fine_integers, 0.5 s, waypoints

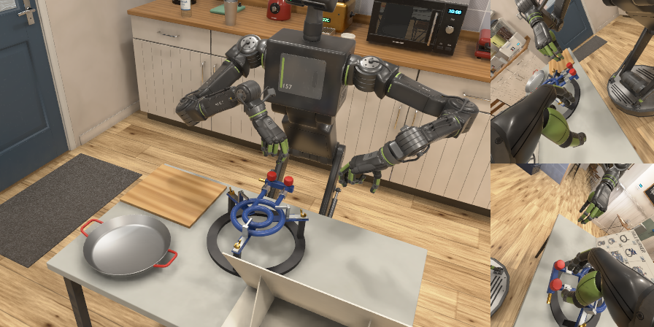R 365 12 208, 1 0 -100, 27 96 0, 40, tips 15 19 124, 24 74 125, 7 74 125, -10 40 66, -22 39 60. L 396 299 208, -4 -1 -100, -1 100 -1, 66, tips 15 -6 124, 23 -87 125, 6 -87 125, -10 -40 66, -22 -39 60. Base. Camera 1490 394 967, -76 -33 -56, -41 91 3
36549,1227,20796,4295,31040,21,4000,1485,1913,12442,2371,7413,12539,652,7413,12534,-991,3993,6574,-2151,3945,5967,39566,29910,20757,123,-30966,121,6629,1524,-615,12435,2345,-8738,12540,636,-8750,12504,-1003,-3997,6587,-2158,-3932,5957,0,0,0

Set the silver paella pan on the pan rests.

36448,1278,20834,4297,31039,21,4002,1489,1848,12438,2388,7473,12536,654,7406,12537,-994,3986,6565,-2090,3953,5903,39567,29921,20753,263,-30975,129,6638,1449,-553,12439,2383,-8783,12555,630,-8802,12515,-1008,-3993,6546,-2083,-3946,5921,2413,-3624,-218
